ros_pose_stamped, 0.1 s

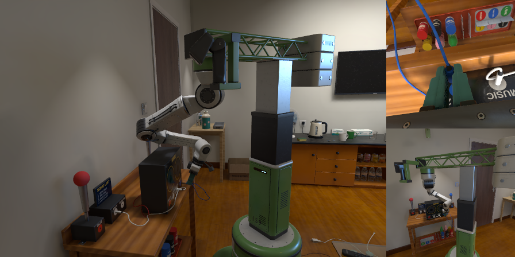R 290 -259 811, 28 -26 -93, 69 72 1, 13. Base. Camera 940 788 1376, -54 -82 -20, -83 55 -3
pose: {position: {x: 0.2896, y: -0.2589, z: 0.8112}, orientation: {x: 0.366, y: 0.911, z: -0.069, w: 0.179}}
gripper: {position: 0.0127}
base: {forward: 0.0000, left: 0.0000, turn_left: 0.000}

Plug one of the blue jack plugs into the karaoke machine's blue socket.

pose: {position: {x: 0.2944, y: -0.2598, z: 0.8091}, orientation: {x: 0.367, y: 0.910, z: -0.072, w: 0.180}}
gripper: {position: 0.0000}
